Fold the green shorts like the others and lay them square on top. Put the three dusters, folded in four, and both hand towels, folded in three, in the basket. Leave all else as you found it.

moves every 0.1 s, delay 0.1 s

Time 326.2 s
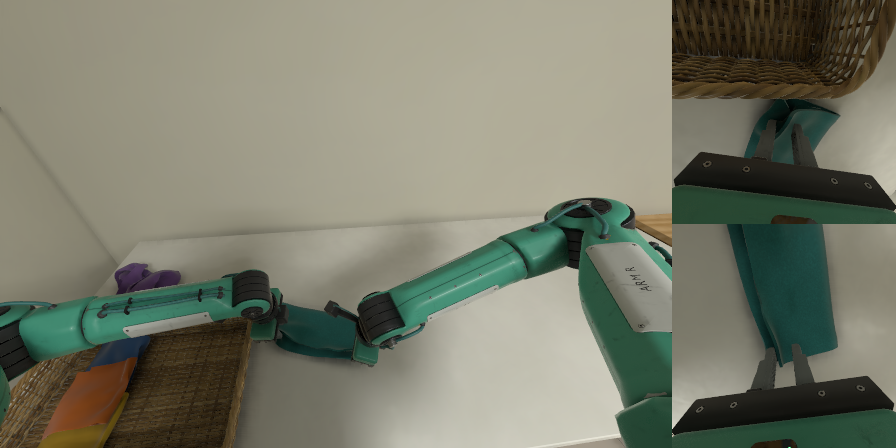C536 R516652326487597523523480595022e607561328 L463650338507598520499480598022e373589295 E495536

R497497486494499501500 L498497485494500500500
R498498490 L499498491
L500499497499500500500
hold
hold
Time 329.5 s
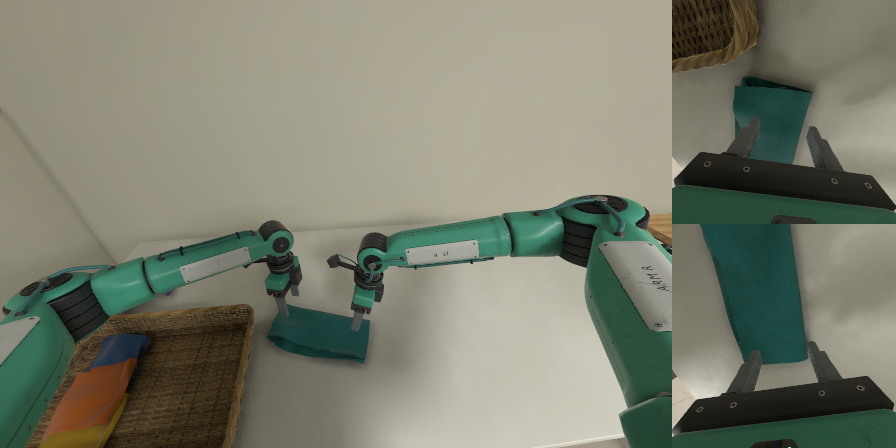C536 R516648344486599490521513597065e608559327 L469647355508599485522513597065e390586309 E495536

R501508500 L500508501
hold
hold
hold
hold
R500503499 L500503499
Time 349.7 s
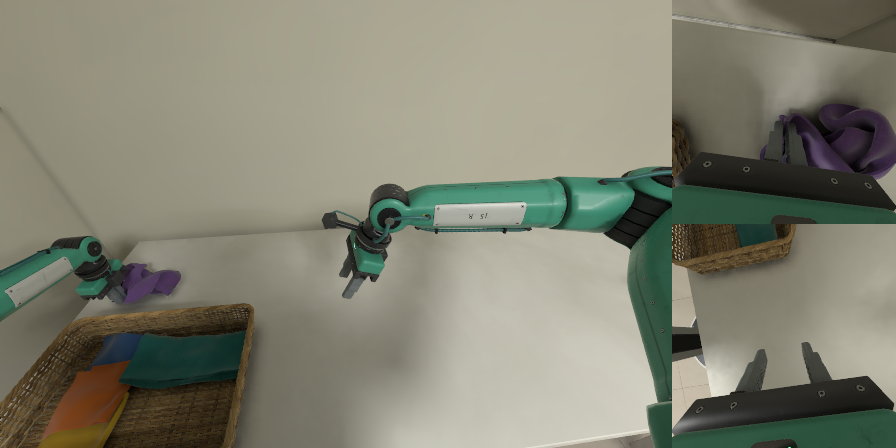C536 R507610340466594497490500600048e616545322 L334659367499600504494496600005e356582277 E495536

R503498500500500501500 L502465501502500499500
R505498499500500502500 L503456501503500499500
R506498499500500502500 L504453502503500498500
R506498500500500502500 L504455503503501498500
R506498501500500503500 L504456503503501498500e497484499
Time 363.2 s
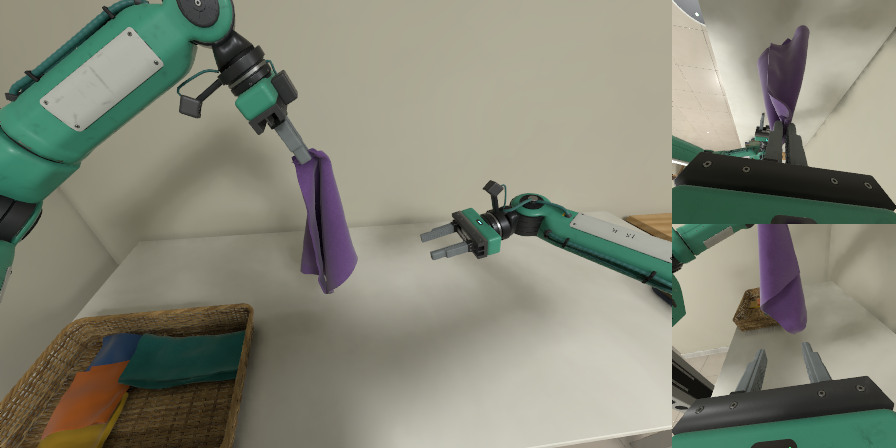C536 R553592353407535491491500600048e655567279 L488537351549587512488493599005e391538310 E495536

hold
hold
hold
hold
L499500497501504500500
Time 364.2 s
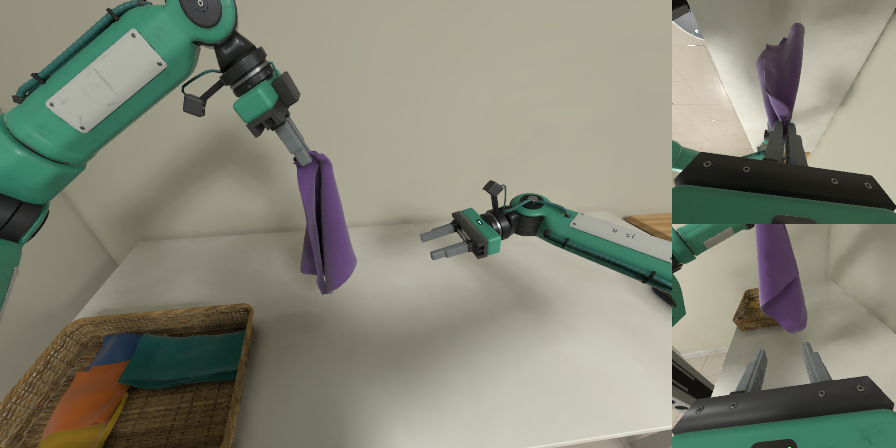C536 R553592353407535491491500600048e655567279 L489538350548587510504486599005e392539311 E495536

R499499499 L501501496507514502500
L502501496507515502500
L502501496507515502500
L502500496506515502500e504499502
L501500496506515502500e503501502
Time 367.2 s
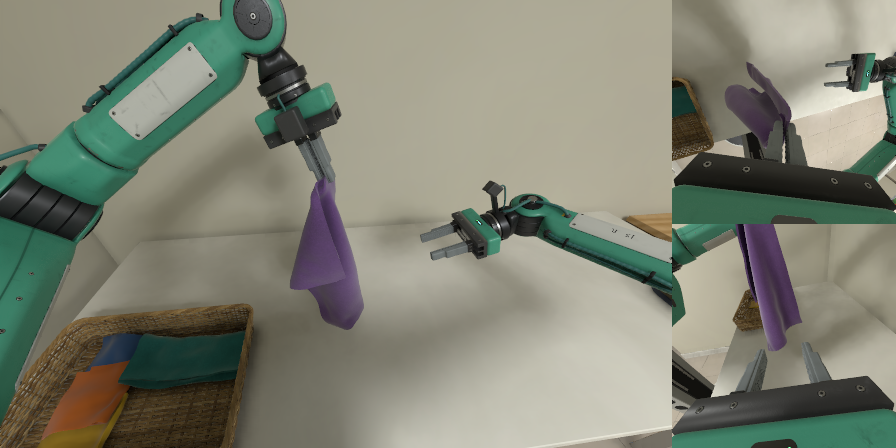C536 R553592353407535491491500600048e655567279 L498544343538592497591462484005e403542318 E495536

hold
L499499498
L498500497
hold
hold
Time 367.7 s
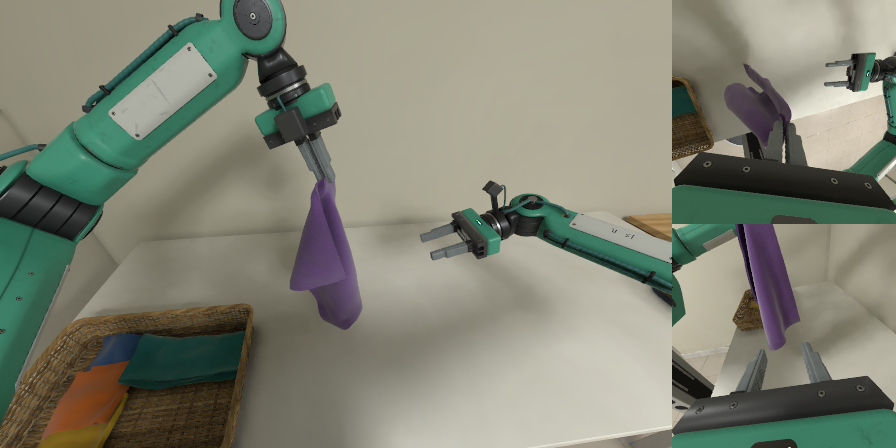C536 R553592353407535491491500600048e655567279 L498544343538592497591462484005e403542318 E495536

L498499499
hold
hold
hold
hold
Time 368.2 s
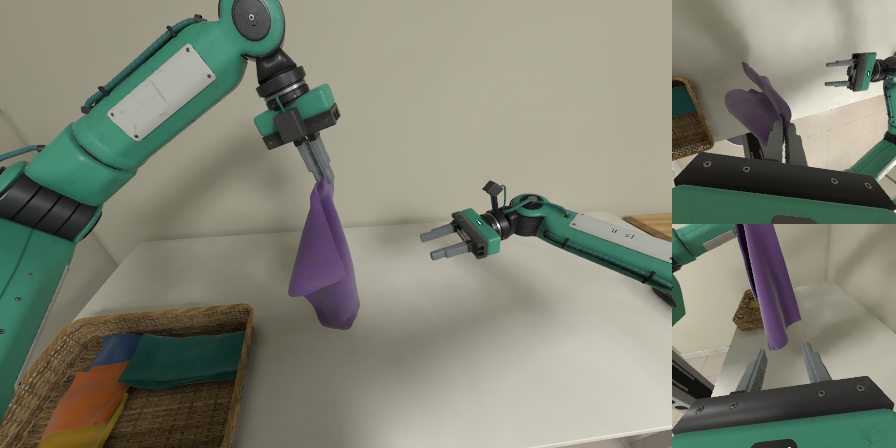C536 R553592353407535491491500600048e655567279 L497544343538592497591462484005e403542317 E495536

hold
hold
hold
hold
hold
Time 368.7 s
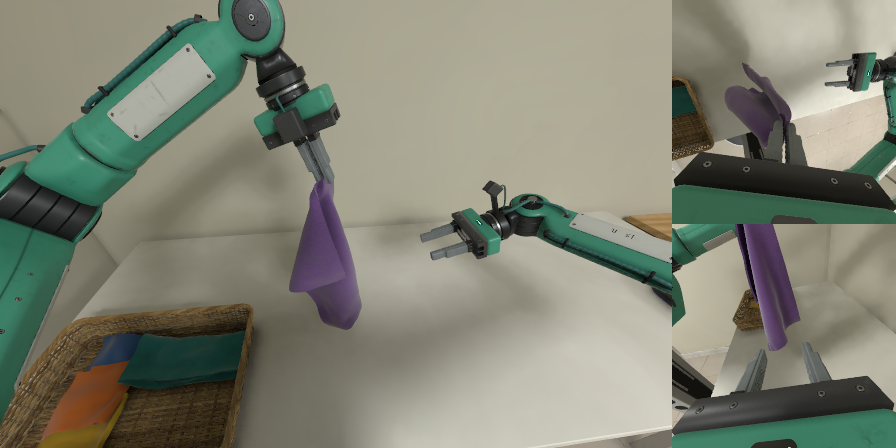C536 R553592353407535491491500600048e655567279 L497544343538592497591462484005e403542317 E495536

hold
hold
hold
hold
hold
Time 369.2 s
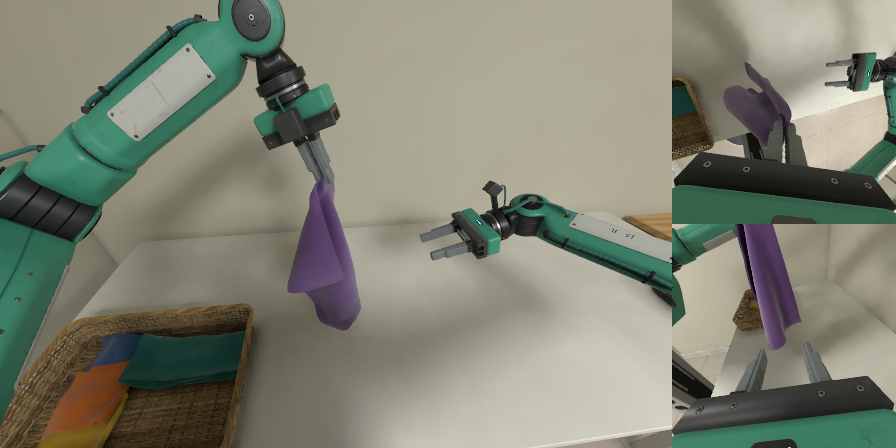C536 R553592353407535491491500600048e655567279 L497544343538592497591462484005e403542317 E495536

hold
hold
hold
hold
hold
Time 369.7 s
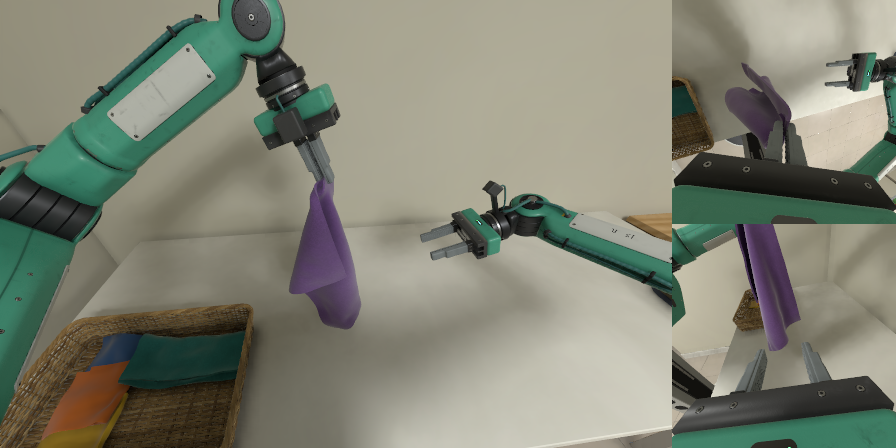C536 R553592353407535491491500600048e655567279 L497544343538592497591462484005e403542317 E495536

R493493492500497500500
R486486484500495499496
R479483478501493498500
R475482475501492498497
R473485476500492499500e494494513
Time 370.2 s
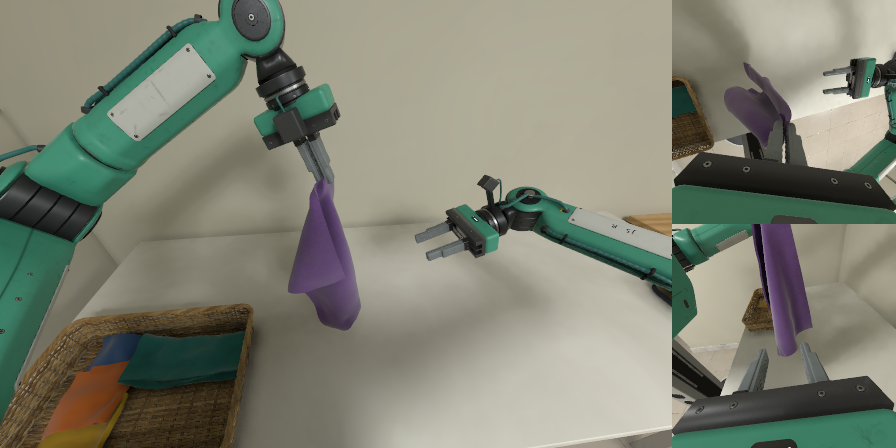C536 R547587346408536484483500598041e654566280 L497544343538592497591462484005e403542318 E495536

R473488478500493499497
R472491479500494499500
R471493481500495499496
R471495483501497499500
R471497485501498499500
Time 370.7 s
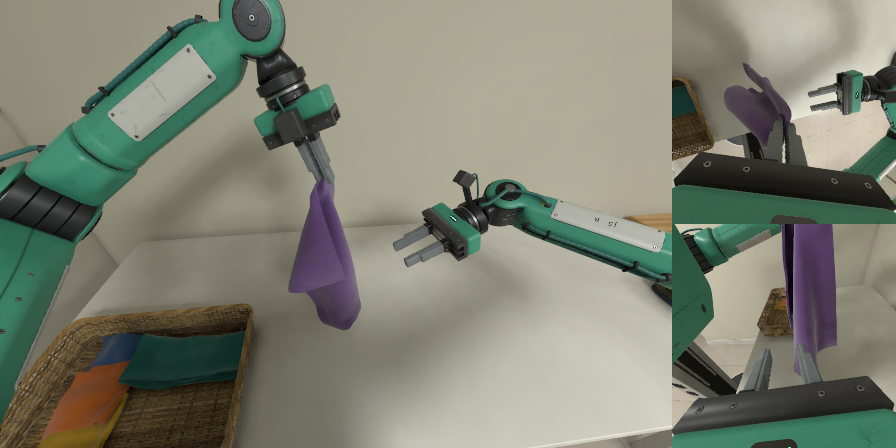C536 R532582335411538474472500596034e651564287 L497544343538592497591462484005e403542317 E495536

R470500487500499500500
R470503489
R472507490e488501517
R474510492e487502517
R479510494e489504514
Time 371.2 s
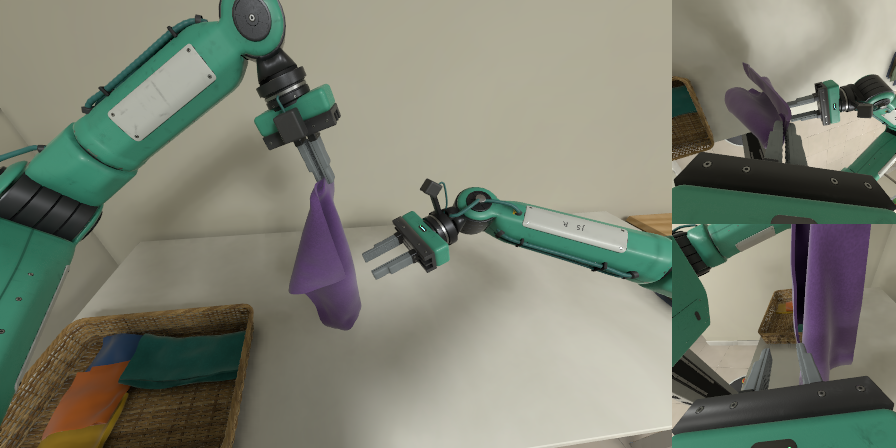C536 R516584329412538473470500595034e645565296 L497544343538592497591462484005e403542317 E495536

R485508496e491502511
R493504498e495500506
Re497501503
R499499499
hold
hold
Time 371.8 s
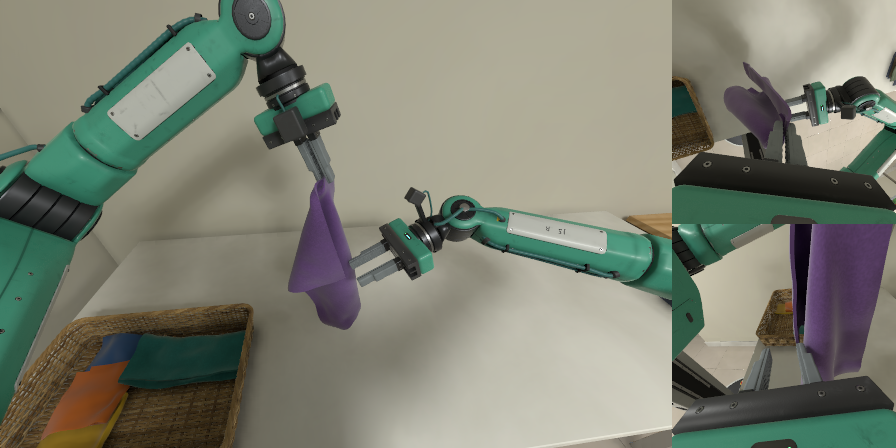C536 R511587328412538473470500595034e642565300 L497544343538592497591462484005e403542318 E495536

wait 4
R498499501
R497499504
R496500506
R497500505
R498499503
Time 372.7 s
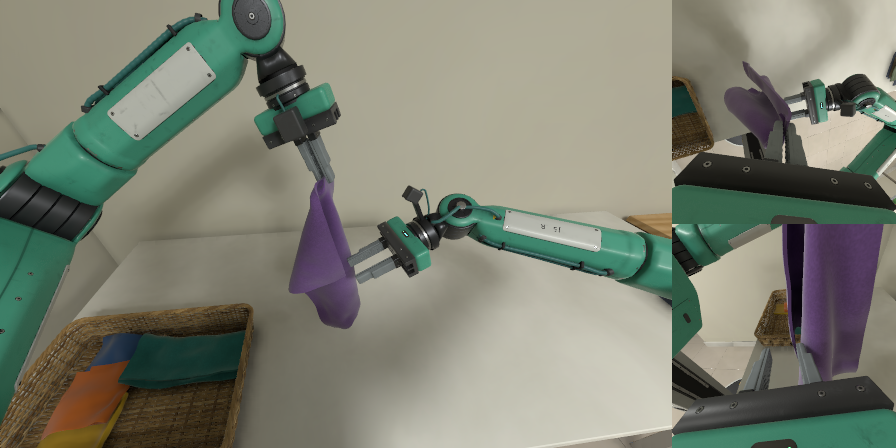C536 R510587330412538473470500595034e641565301 L497544343538592497591462484005e403542317 E495536

hold
hold
hold
hold
hold
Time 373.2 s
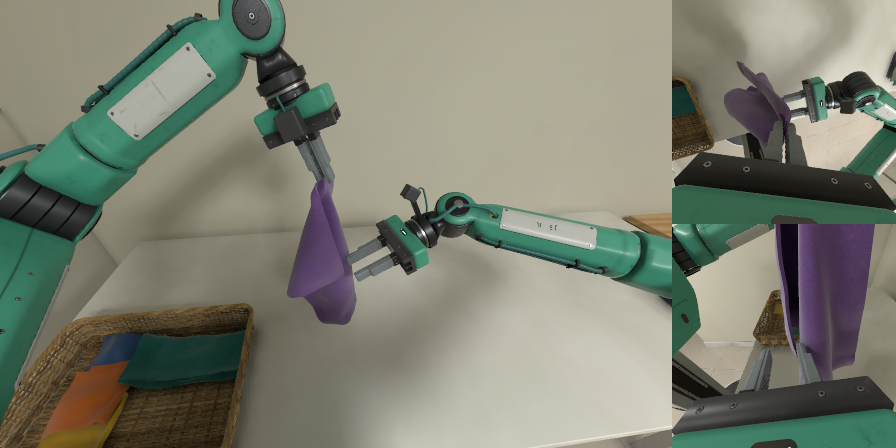C536 R510587331412538473470500595034e640565302 L497544343538592497591462484005e403542317 E495536

hold
hold
hold
hold
hold
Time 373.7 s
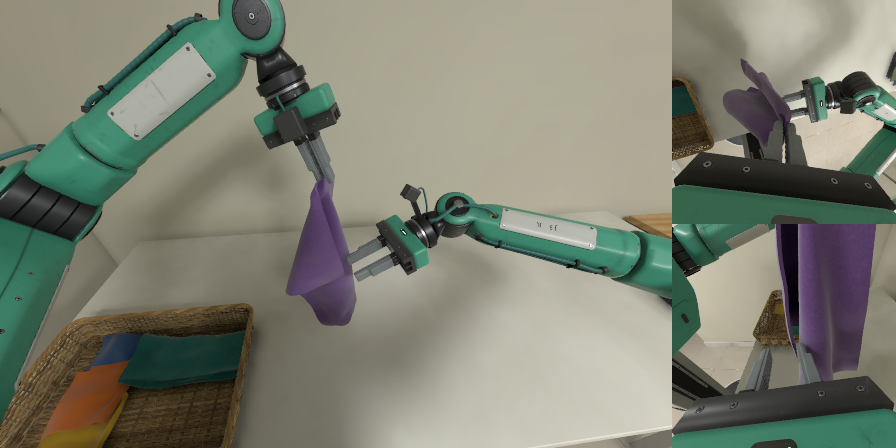C536 R510587331412538473470500596034e640565302 L497544343538592497591462484005e403542317 E495536

hold
hold
hold
hold
hold
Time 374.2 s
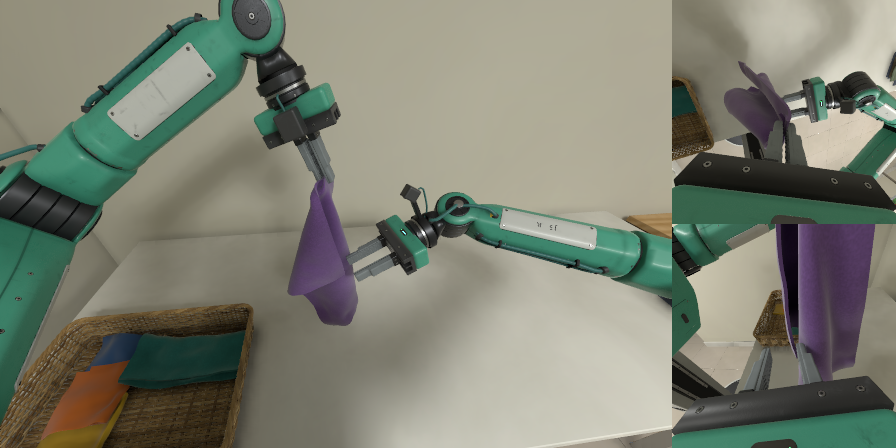C536 R510587331412538473470500596034e640565302 L497544343538592497591462484005e403542317 E495536

hold
hold
hold
hold
hold
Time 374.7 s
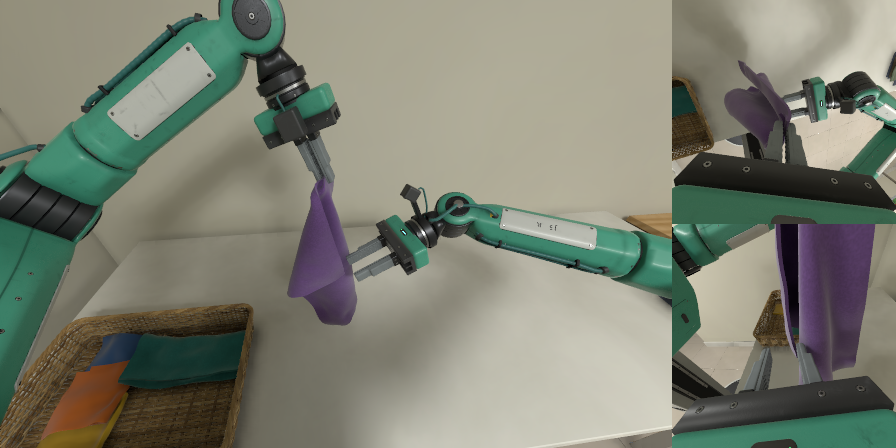C536 R510587331412538473470500596034e640565302 L497544343538592497591462484005e403542317 E495536

hold
hold
hold
hold
hold
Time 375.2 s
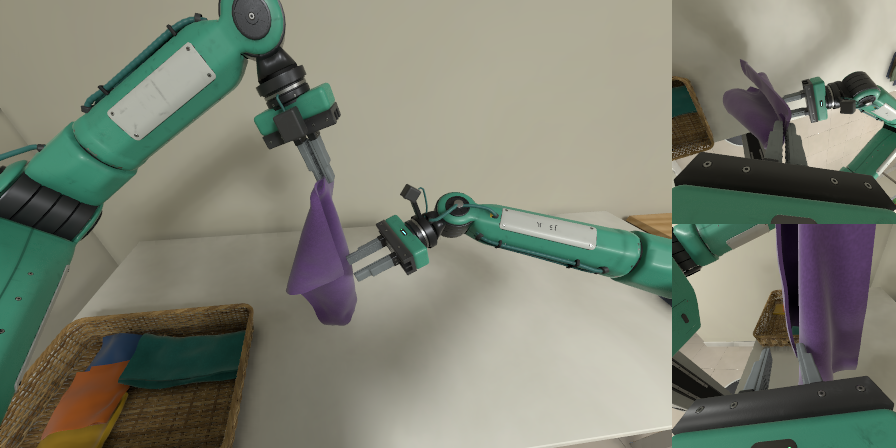C536 R510587331412538473470500596034e640565302 L497544343538592497591462484005e403542317 E495536

hold
hold
hold
hold
hold
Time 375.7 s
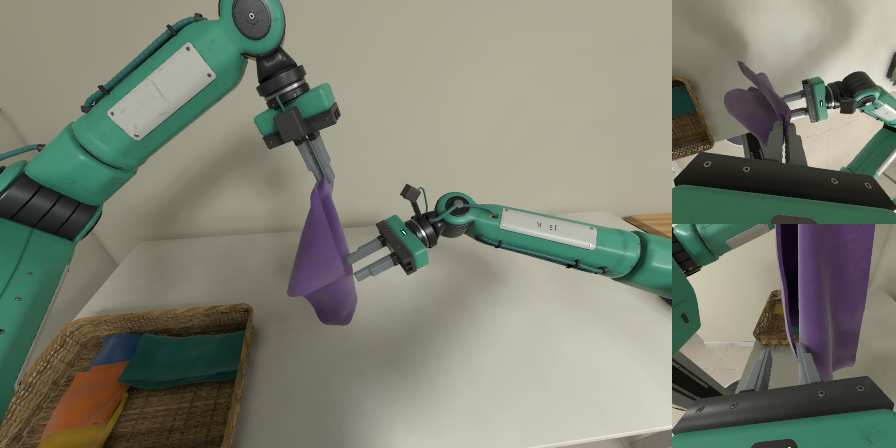C536 R510587331412538473470500596034e640565302 L497544343538592497591462484005e403542317 E495536

hold
hold
hold
hold
hold
hold
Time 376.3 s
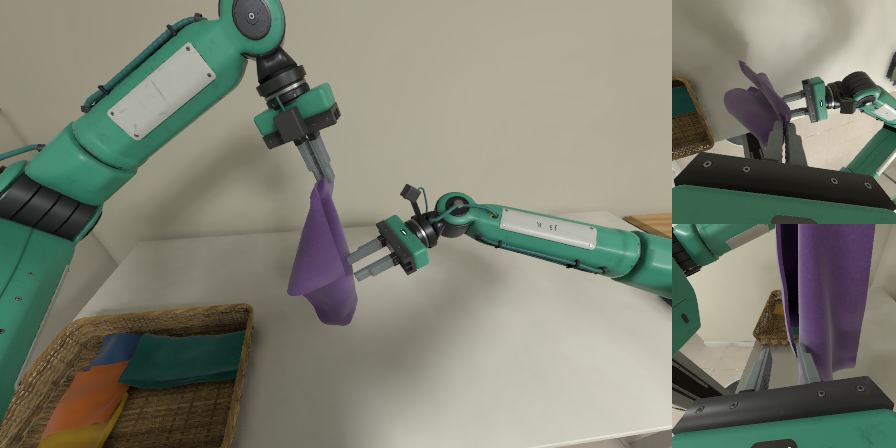C536 R510587331412538473470500596034e640565302 L497544343538592497591462484005e403542317 E495536

hold
R497499501
R496500503
R496500504
R496500504
R497499502
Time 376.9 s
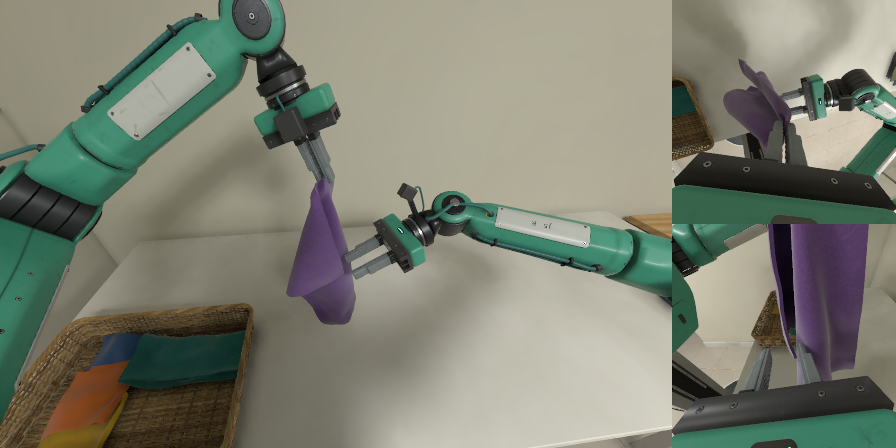C536 R509587333412538473470500595034e639566303 L497544343538592497591462484005e403542317 E495536

hold
hold
hold
hold
hold
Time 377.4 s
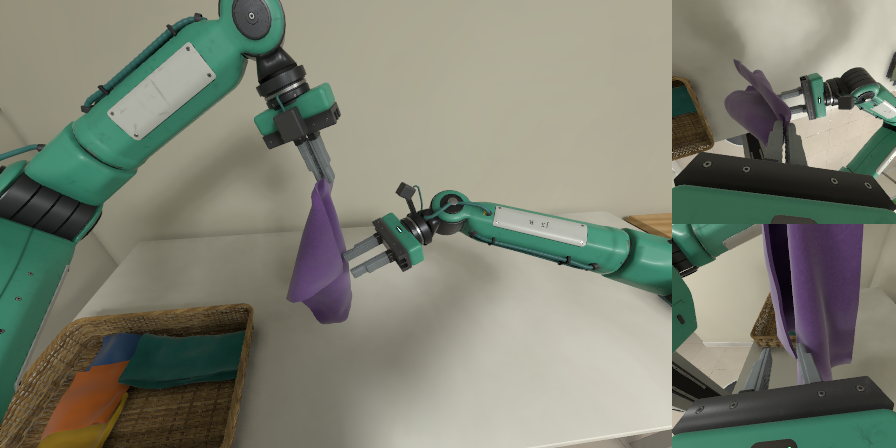C536 R508587334412538473470500595034e638566304 L497544343538592497591462484005e403542317 E495536

hold
hold
hold
hold
hold
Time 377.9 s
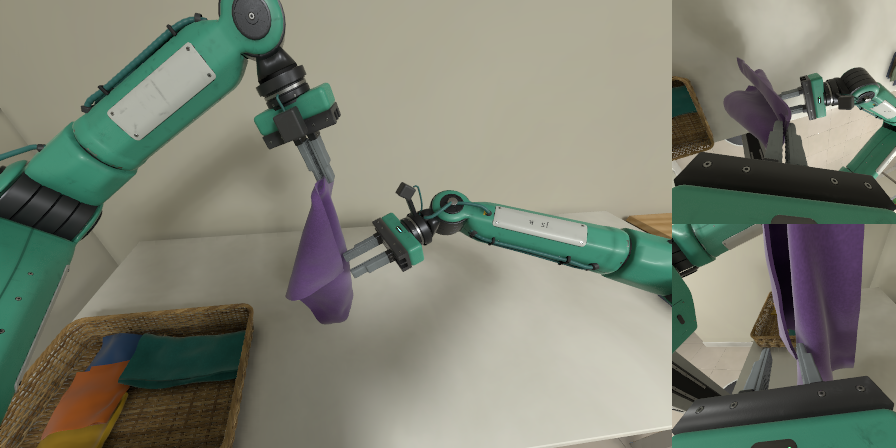C536 R508587334412538473470500596034e638566304 L497544343538592497591462484005e403542317 E495536

hold
hold
hold
hold
hold
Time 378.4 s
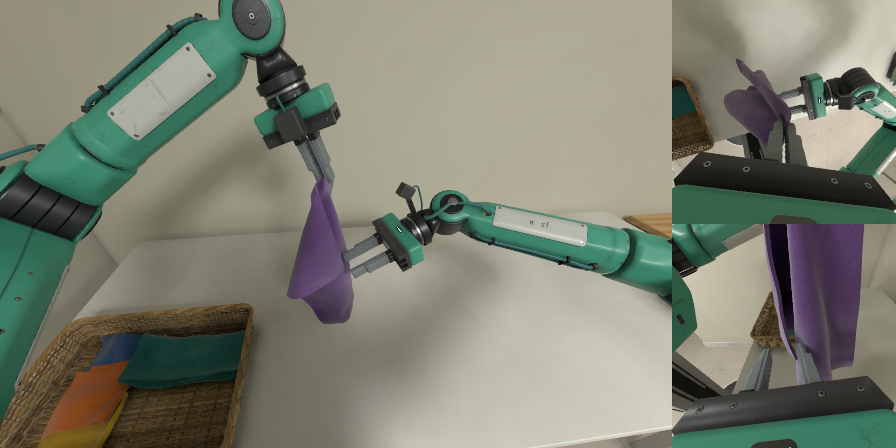C536 R508587334412538473470500596034e638566304 L497544343538592497591462484005e403542317 E495536

hold
hold
hold
hold
hold
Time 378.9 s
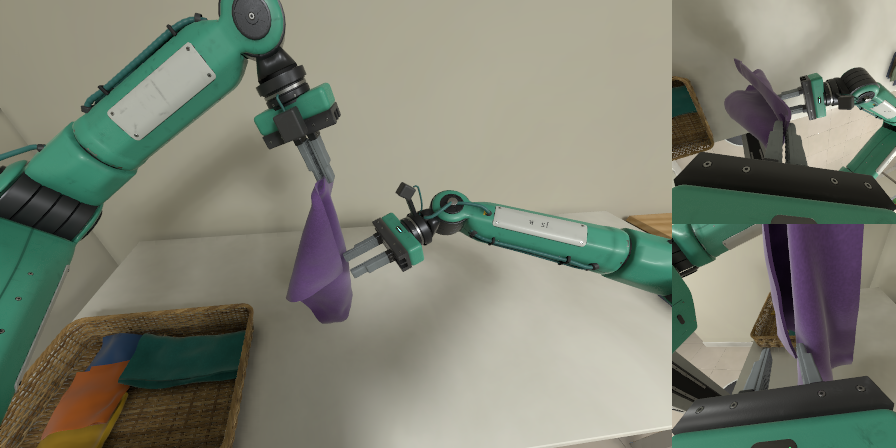C536 R508587334412538473470500596034e638566304 L497544343538592497591462484005e403542317 E495536

hold
hold
hold
hold
hold
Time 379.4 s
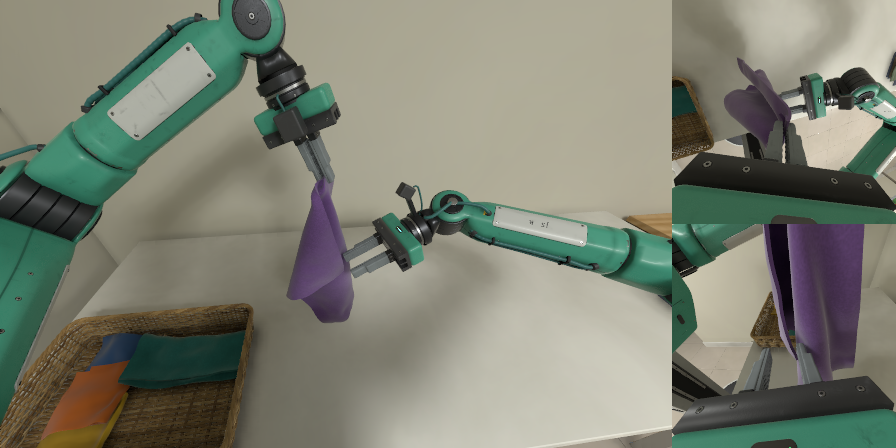C536 R508587334412538473470500596034e638566304 L497544343538592497591462484005e403542317 E495536

hold
hold
hold
hold
hold
